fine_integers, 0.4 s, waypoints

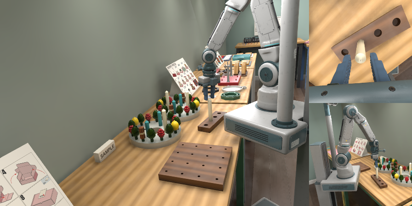R 345 134 167, 8 -1 -100, -8 -100 0, 33. Base. Camera -548 968 559, 83 -46 -31, -52 -85 -12
34513,13417,16662,31336,-1215,1275,3334,0,0,0

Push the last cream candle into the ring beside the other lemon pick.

34475,13433,13383,31338,-1221,1277,3334,-11,3,-2
